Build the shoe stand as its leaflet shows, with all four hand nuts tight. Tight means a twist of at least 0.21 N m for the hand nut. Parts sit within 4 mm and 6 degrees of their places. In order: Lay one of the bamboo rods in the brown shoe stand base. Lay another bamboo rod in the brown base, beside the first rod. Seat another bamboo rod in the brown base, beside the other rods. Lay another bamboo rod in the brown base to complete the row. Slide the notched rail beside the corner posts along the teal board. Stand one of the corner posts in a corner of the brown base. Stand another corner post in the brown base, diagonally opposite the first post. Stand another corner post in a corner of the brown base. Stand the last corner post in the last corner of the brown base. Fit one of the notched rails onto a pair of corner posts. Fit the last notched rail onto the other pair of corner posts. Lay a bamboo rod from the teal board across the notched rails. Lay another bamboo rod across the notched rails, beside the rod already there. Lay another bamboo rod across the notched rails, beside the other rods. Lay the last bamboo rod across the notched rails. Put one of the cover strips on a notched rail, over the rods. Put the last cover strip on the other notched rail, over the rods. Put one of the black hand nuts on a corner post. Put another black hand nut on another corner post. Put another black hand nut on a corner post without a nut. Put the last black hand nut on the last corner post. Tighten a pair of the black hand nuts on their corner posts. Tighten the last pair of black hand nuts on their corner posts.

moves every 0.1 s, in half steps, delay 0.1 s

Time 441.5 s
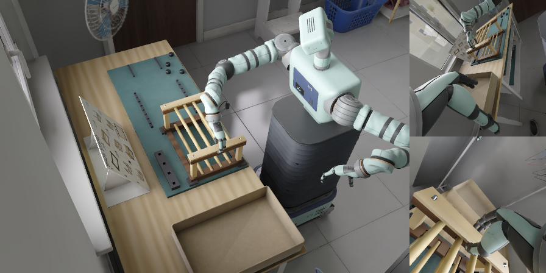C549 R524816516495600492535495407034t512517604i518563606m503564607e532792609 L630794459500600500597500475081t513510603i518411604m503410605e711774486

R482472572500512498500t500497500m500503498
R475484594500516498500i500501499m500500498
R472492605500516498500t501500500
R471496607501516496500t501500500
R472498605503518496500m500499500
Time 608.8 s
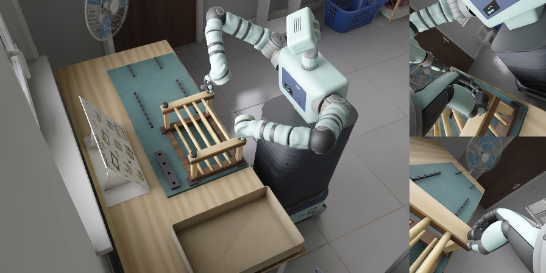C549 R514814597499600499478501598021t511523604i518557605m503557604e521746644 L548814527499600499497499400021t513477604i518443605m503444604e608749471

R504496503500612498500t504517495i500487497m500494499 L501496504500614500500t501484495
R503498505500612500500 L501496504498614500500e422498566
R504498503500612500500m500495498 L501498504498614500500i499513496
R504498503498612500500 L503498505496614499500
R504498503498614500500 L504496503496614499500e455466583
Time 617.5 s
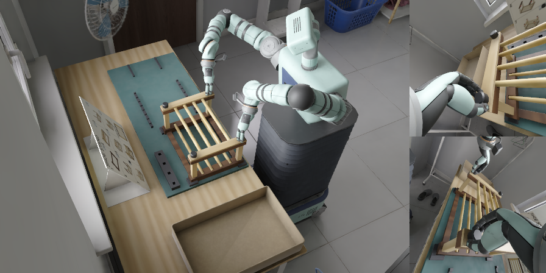C549 R515815597500600500494500400020t513523604i517556605m503556605e534779690 L548815528501600499531501595020t512477604i518444605m503445605e592729501

Rt501513496i500491497
R502496498t501508498i499495498m500497499 L504496499t501490498i500508498m500502499
R502496498502498500500t500501500i499500500m500499500 Lt500499500i500501500m500501500
R502496500502478500500t500499500i500501500m500501500 L502496498500478502500t500501500i500499500m500499500
R502496500500436500500t500499500i500502500m500502500 L502496498500432502500t500501500i500498500m500498500
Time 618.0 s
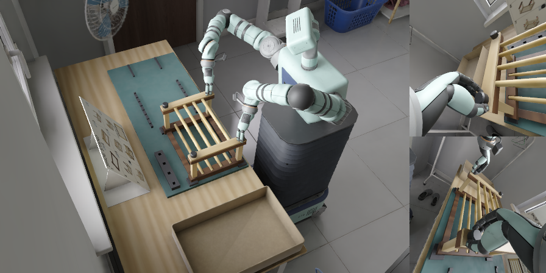C549 R515815597500600501497501400022t513522605i518557605m503557605e534779690 L548815528501600499529501596022t512478604i518443606m503444605e592729501

R502498500500404500500t499499500i500502500m500503500 L502496498502398502500t500502500i500498500m500498500
R500498500500394500500t499498500i500503500m500503500 L500498500502388500500t500502500i500497500m500497500
R502496498500394500500t499496500i500504500m500504500 L502498500500388500500t501504500i499496500m500495500
R505496497500392500500m500502500 L504498499500388500500m500496500
R505496497502392500500 L504498499500388502500i500499500
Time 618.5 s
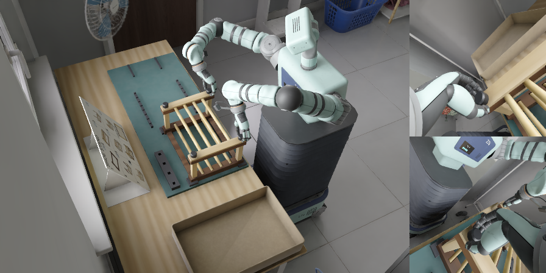C549 R514815598500600500576500436030t513518605i518561605m503561605e524783678 L548814528500600500438500578030t512482604i518438606m503440605e584736506

R504494499502392500500m500501500 L504498499500386502500
R504494499502394500500 L502498498500386500500
R504496499502394502500 L502498498502388500500e512540443
R502496500502392502500 L502498498502388502500
R504494501502392502500 L504498499500388502500
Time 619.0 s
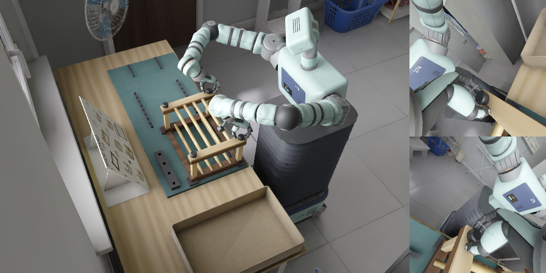C549 R514815597500600499591500541033t512517605i518562605m503562605e516769654 L548814528500600499404500471033t512483604i518438606m503438605e585748490

R504496501502394502500 L505498497502388502500
R502496500502394502500 L504498499502386502500e564514432
R502496500502414502500 L504498501502408502500
R502496502502454502500 L502496500502454502500
L502498502502488502500
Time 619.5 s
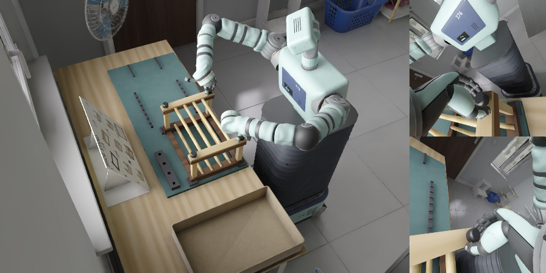C549 R515814597500600500534500594033t512517605i518562605m503562605e518754644 L549814527500600499459499409033t512483604i518438606m503438605e598752476

L499498504
hold
hold
L504498501500500500500
hold
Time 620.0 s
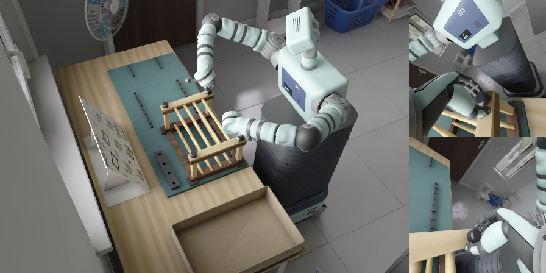C549 R514814597500600500534500594033t512517605i518562605m503562605e518754644 L548814528500600500459500409033t512483604i518438606m503438605e598752476

Rt500503500i500498500m500498500 Lt500497500i500504500m500502500
Rt500505500i500495500m500495500 Lt500494500i500506500m500505500
R502498500500502500500t500505500 L502498500500502500500i500506500m500505500
Rt500505500i500495500m500495500 L502498498t500495500i500505500m500505500
R502498500500502500500t500499500i500496500m500495500 L502498498500502500500i500504499m500501500
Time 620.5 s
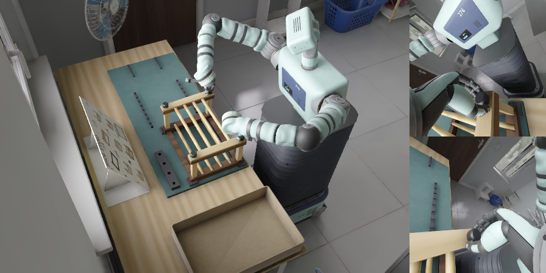C549 R514815597500600500534500594024t513521605i518558605m503557605e518754643 L548815528500600500459500409024t512479605i518442606m503443605e598752476

Rt501505498i500497499m501499499 Lt501489497i499509497m500502499
R502498500500506500500t501512497i500494498m501499499 L502498500500506502500t502482494i499514495m500504498
R502498500500540500500t502517496i499492498m500498499 L502498502500540502500t502479493i499515495m500505498
R504498501498578500500t501515496i499492498m500497499 L502498502500578500500t502479493i499517495m500506498
R502498502498596500500t502515496i499490498m500495499 L501496504498594498500
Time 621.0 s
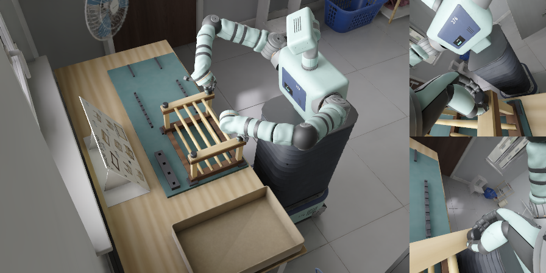C549 R514815597500600500561500579021t512523604i518557605m503557605e517760646 L548815527499600500433500425020t512477604i518443605m503445604e593752480

R501498504500600500500t502516495i499488496m500493498 L501496504498598500500
R503498505500602500500t503518494i499486496 L501496504498600500500
R504498501500602500500t503520493m500493497 L504498503498600500500
R504498501500600500500e512568562 L504498503498600500500
R504498501500600500500m501493498 L504496501498600500500e483462562
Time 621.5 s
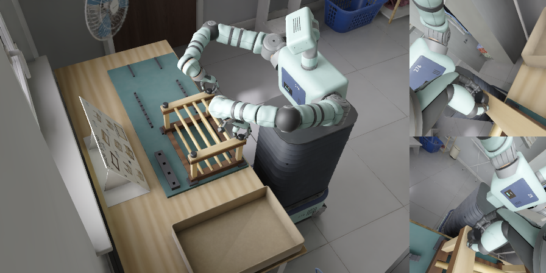C549 R514815597500600501600500505020t512524604i517556605m503556605e516774658 L548815528500600500400500499020t513477604i517443606m503446604e583748493

R502498500500602500500 L504496501498600500500
R504498499498602502500 L504498501500600500500
R504498499498600502500 L504498499500600500500
R504498499498596500500 L504498499498594500500
R503496496498562500500 L504496499498562500500
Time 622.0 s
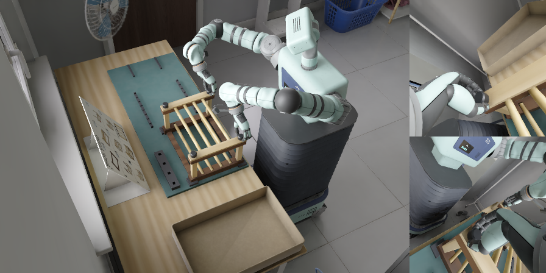C549 R515815598500600501562500421020t511524604i518556605m503557605e524785677 L548815528500600500440500580020t514477604i517443606m503446604e583738505

R503496496500524502500 L502496498500524500500t499481494m501503499
L502498498
Rt507519494m500492497
Rt506516496i499489497m500494498 Lt498485495i500513496
R500496500500498500500t502506499i500496499m500498499 Lt499494499i500505499m500501500
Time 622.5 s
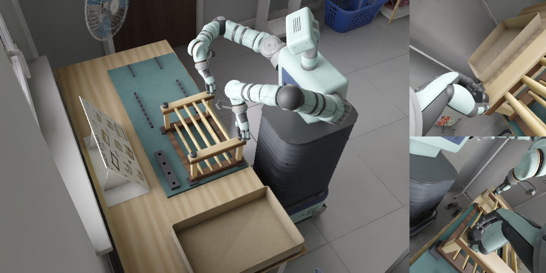C549 R515815597500600500545500411020t510524604i518556605m503557605e528785683 L548815528500600499456501590020t514477604i517443606m503446604e584735506

Rt499500500i500501500m500501500 L502496498t500501500i500499500m500499500
R502498498500498502500t500499500m500502500 L502496498500498500500t500501500
R503498496500494502500t500499500i499502500m500502500 L502498498500494500500t500501500i500498500m500498500
R502498498500458500500t500498500i500502500m500503500 L502498498500462500500t500502500i500498500m500498500
R502498500500416500500t500495500i500505500m500504500 L502498498500424502500t500505500i500495500m500495500
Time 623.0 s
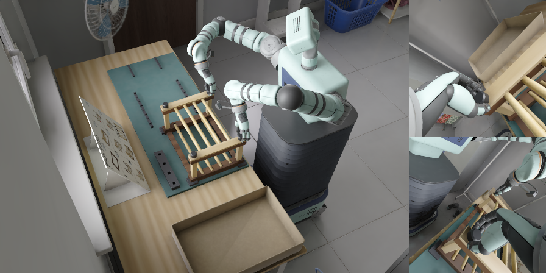C549 R515815597500600500552500414025t510521604i518558605m503559605e527785682 L548815528500600499450501587024t514479605i517441606m503444605e584735506

R502496498500396500500t502495500i500504500 L502498498502404502500t499505500i500497500m500495500
R503496496500396500500 L502498498502406500500t499503500i500498499m500496500
R505494497500434500500 L504498499500440500500t499501500i500500499
R506494499502474500500t502500500 L504496501500478500500t499500500
Rt501500500 L506496503
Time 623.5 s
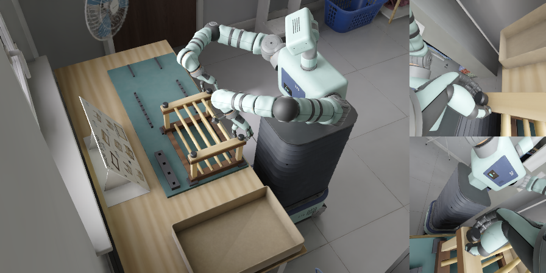C549 R514815597501600500596500474033t512516604i518562605m503562605e519781666 L548815527500600500406500534033t513484605i517437605m503439605e581743501

Lm501499500
hold
hold
hold
hold
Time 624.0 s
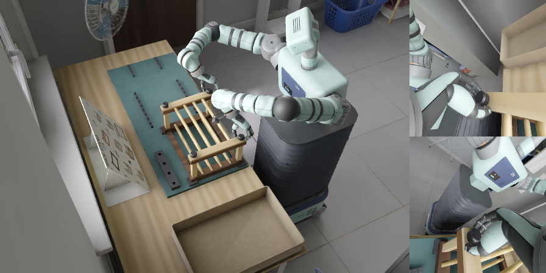C549 R514815597500600501597500474033t512516604i518562605m503562605e519781666 L548815528500600500406500534034t513484605i517437605m504438605e581743500

hold
R504496499 L504496499
hold
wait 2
R504498501500502502500t500505500i500495500m500495500 Lt500495500i500504500m500504500
Li500510500m500510500
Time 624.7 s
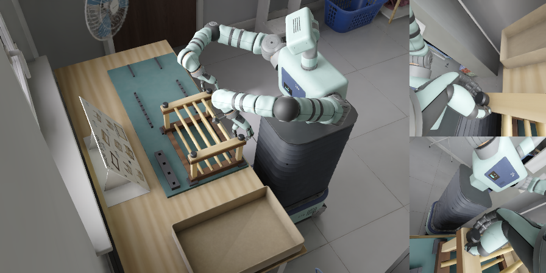C549 R515815597500600501597500474033t512516604i518562605m503562605e518781666 L548815528500600500406500534034t513484605i517437605m504438605e582743500

Rt500505500i500494500m500495500 L502498498500502500500t500495500m500507500
R502496500500502500500t500501500i500494500m500495500 L502500498t500495500i500504500
Rt500499500i500495500m500495500 L502500498500502500500t500495499i500503499
R502498500500502500500t501505499i500497499m500499500 Lt501484495i500510497m500504498
Rt502516496i499492497m501497498 L502498500500502500500t502474490i499517494m500507497
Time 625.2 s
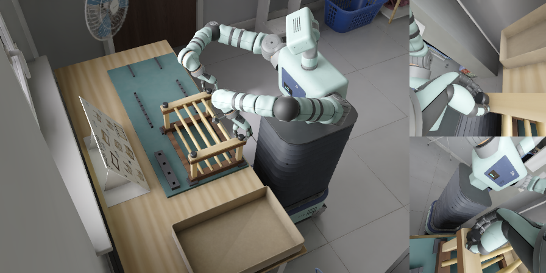C549 R515815597500600500596500472024t512519605i518556606m503556605e519781667 L548815528501600500407501536023t513479605i518443606m504445605e581743501

R502498498500504500500t503525492i499486495m501495497 L502498500500506500500t503472489i499519493m500509497
R502496498500520500500t503526491i499484494m501493497 L502498498500520500500t503472489i499520493m500509497
R504496501500536500500t502525491i499482494m500491497 L504496501500534502500t502477492i500518494m500508497
R504496501500542502500i498481493 L504496501500542502500
R504496499500544500500t505525490i498482493m500490496 L502498500500544500500t500474490i499519493m501508497
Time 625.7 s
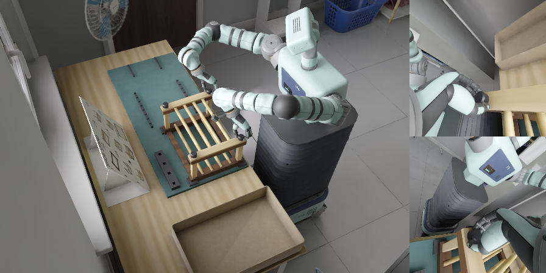C549 R515815597500600500591500458019t511523604i519555605m504556605e520783670 L548815528500600499413501549019t515477604i518444605m503446605e581741502

R502496498500544500500t508527489 L502498498500544500500t500473489i498520493
R500496498500540500500i499482493m501489496 L502498498500540500500
R500496498500524500500t510527489 L502498498500524500500m501508497
hold
R500496498500502502500 L502498498
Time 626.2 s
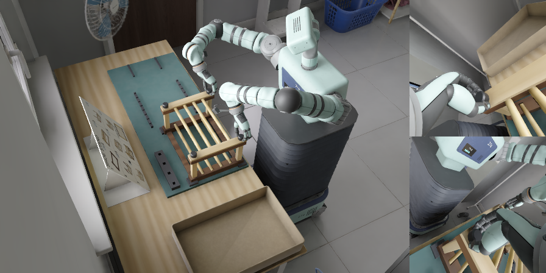C549 R515815598500600501571500430019t508524604i518554605m504556605e524784677 L548815528500600499435501576019t517477604i517444605m503447604e583737505

Rt511527489m500489496 Lt497474489i500521492
hold
hold
R502496498t512527489 Lt496474489
R502496498500512500500 L502498498500512500500
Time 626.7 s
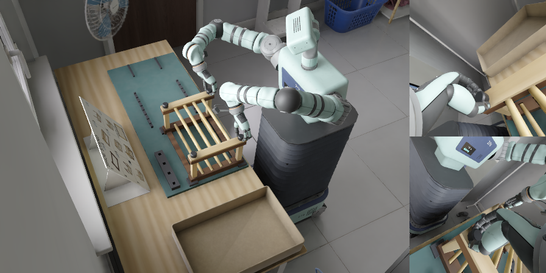C549 R515815597500600500571500430019t509523604i518554605m503556605e524784677 L548815528500600499435501576019t516476604i516444605m503447605e583737505

R502496498500530500500 L502498498500530500500
R502496500500542500500 L504498501502542500500
R502496498500546500500 L504498501502546500500t495473489
R502496498500536502500 L502498498500536500500
R502496498500518502500t512526489i498483493m500491496 L502498498500518500500
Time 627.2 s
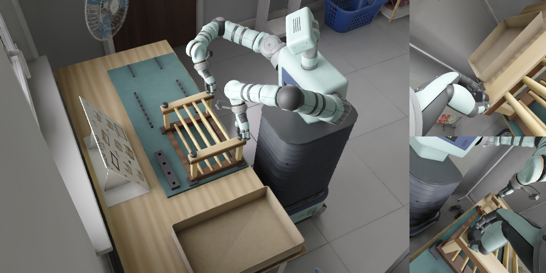C549 R515815597500600500547500412019t509523604i519554605m503555605e528784683 L548815528500600499461501592019t516477604i516444605m503446605e585734506

hold
Lt493473489
hold
R500496498500512500500t514528488i498483493m501490496 L504498501500512500500
R500496498500534500500 L504498501500530500500
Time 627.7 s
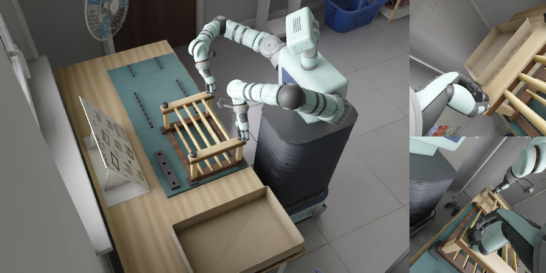C549 R515815597500600500542500409019t509523604i518554605m503555605e528784683 L548815528501600499466501594019t516477604i516444605m503446605e585734506

R500496498500536500500 L504498499500544500500t492473489
R502496500500520502500 L504498499500548500500
L504498501502538500500
R500496498 Lt491473489
Rt513529487i499482493 L504498501500506500500
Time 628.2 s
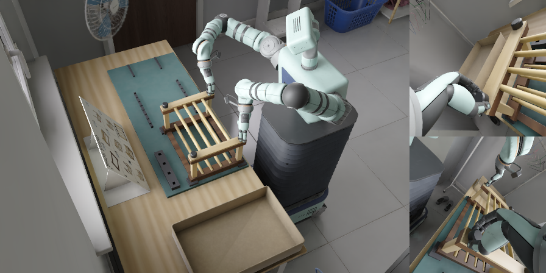C549 R515815597500600500525500403019t510523604i518554605m503555605e531783686 L548815528500600500499500600019t516477604i515444605m503446605e588731504

hold
Lt490473489
L504498499500510500500
L504498499500526500500t490473488
L502496498500526500500t497475489
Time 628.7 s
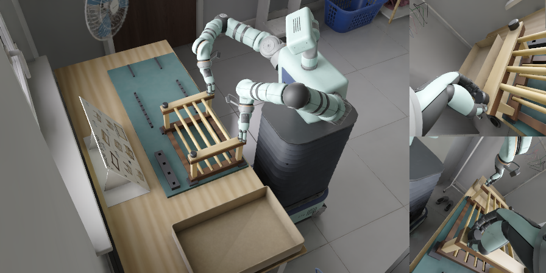C549 R515815597500600500525500403018t512523604i520554605m503555605e531783686 L549815528501600499505501600018t508476604i516444605m503447604e588731504

L500496500502514500500t504478492i501521492m500507498
Rt513529487 Lt514489497i501516495
Lt512498502i501513496m500503500
Rt513529488i497485494m500493497 Lt511504504i500509497m500501500
Rt507515496i498492498m500496499 Lt509506504i500508498m500499500
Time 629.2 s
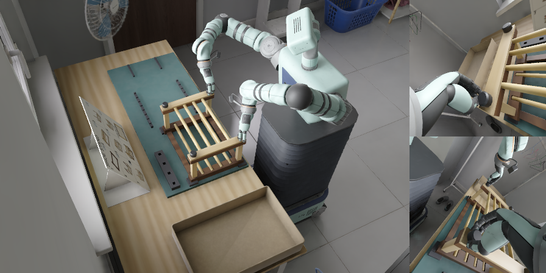C549 R515815597500600500525500403019t512522604i520552605m503554604e531783687 L549815527501600499514500599000t503456597i518449605m504452604e590730502

R503496496500500500500t500501500i501500500m501500500 L497498504t508515505i500500499m500494500
Rt500499500i501501500m500501500 Lt507525507i500491500m500488501
R502496498500500500500t501500500i501502500m500502500 L497498504500498500500t507528507i500488500m500487501
R504498501500498500500t501501499i500503500m500503500 Lt509530507i500488501
Rt501501499i500504500m500504500 Lt513525503i500494500m500495500
